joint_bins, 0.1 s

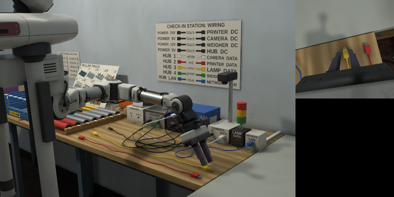R joints -20 87 94 111 -85 -57 -1, 618 -382 36, 0 -50 -87, -100 1 -1, 27. Torso joints 590. Base. Camera -360 -1030 523, 71 67 -21, 68 -73 -4

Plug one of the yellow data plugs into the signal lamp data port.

128 128 129 129 131 129 125 62 128 128 128 128
